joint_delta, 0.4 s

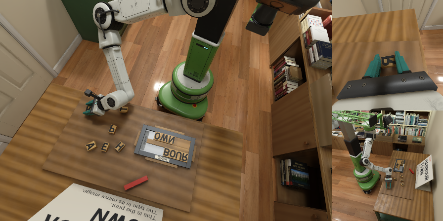R joints 76 71 -140 102 4 -83 -46, 748 -330 43, 35 -73 -59, -90 -43 0, 41. Torso joints 574. Base. Camera 862 155 794, -38 -16 -91, -49 87 6

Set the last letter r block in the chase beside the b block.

R519467577548495433417490 T499
